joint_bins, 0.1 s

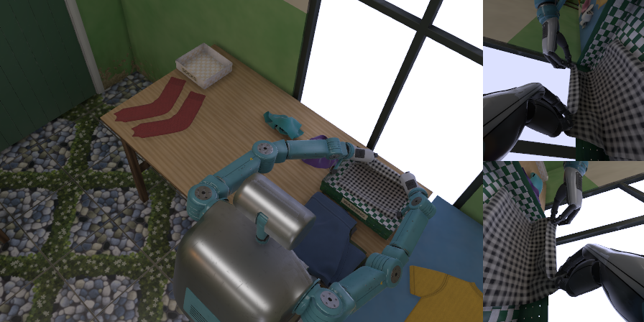R joints 76 14 -32 41 69 -42 -74, 801 -173 118, 61 0 -79, 43 84 33, 0, tips 15 44 122, 22 55 125, 4 53 124. L joints 92 7 -90 43 72 -19 -22, 785 17 116, 61 3 -80, -45 83 -31, 0, tips 16 -42 123, 21 -56 125, 3 -55 125. Torso joints 221. Base. Camera -335 -300 1538, 43 38 -82, 70 -72 3

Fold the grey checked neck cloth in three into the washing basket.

126 130 126 134 124 123 138 0 128 128 128 128 128 128 128 128 128 128 130 128 133 126 123 134 0 128 128 128 128 128 128 128 128 128 128 128 128 128
